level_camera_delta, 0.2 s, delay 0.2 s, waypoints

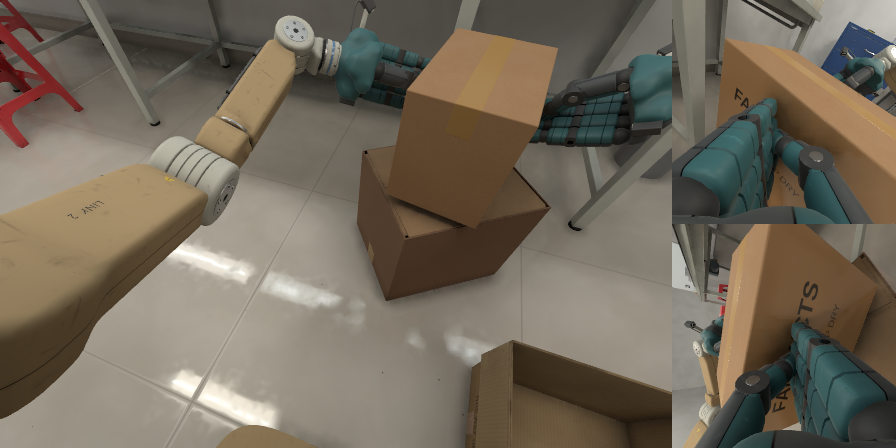R 396 321 515, -68 50 54, 55 83 -7, 0, tips 0 11 181, 43 21 197, 14 21 197, -14 21 197, -43 21 197. L 169 327 624, 95 31 6, 19 -40 -90, 0, tips 0 -11 180, 43 -20 197, 14 -21 197, -14 -21 197, -43 -20 197. Head 20 52. Camera 898, 0 79 61, 100 1 0

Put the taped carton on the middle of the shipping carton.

R492497507502500503500t500531477i500454483m500494499r500494499l500454483 L519499492500503497500t500472479i500553478m500504499r500504499l500553478 E496501
